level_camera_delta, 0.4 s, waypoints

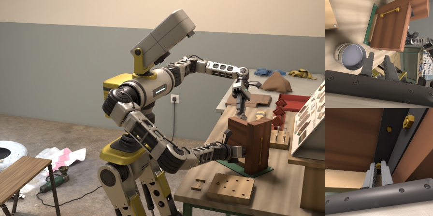R 376 775 1592, 84 26 47, 54 -41 -74, 12. L 378 660 1847, -17 64 -75, -57 -68 -45, 24. Base. Camera 1667, 0 33 94, 100 0 0

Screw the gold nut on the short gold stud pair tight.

R498498502478499483515 L500501501 B500500500
